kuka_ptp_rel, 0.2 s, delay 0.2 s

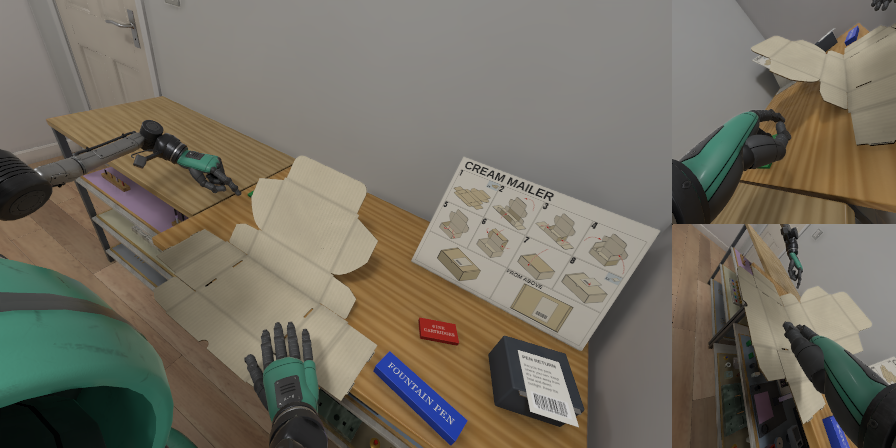R joints -44 38 9 138 60 -36 -50, 301 -188 793, 31 11 -94, 58 77 28, 28, tips 56 103 75, 27 142 98, 4 151 105, -18 144 98, -40 123 85. L joints 40 31 -6 53 89 -77 -85, 591 300 815, 20 -36 -91, -42 81 -41, 0, tips 33 -79 95, 29 -110 121, 6 -40 64, -10 -37 59, -22 -38 55. Torso joints 257. Base. Camera 103 -330 1354, 70 36 -62, 55 -82 14

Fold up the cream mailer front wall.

R: GRIP(0.0)
R: SET_thumb({thumb_x -13.3, thumb_y -8.0, thumb_z 3.1})
R: SET_index({index_x 0.2, index_y -1.2, index_z 0.5})
R: SET_middle({middle_x -0.3, middle_y -8.4, middle_z -38.5})
R: SET_ring({ring_x 2.9, ring_y -22.9, ring_z -49.7})
R: SET_little({little_x 10.4, little_y -35.9, little_z -46.4})
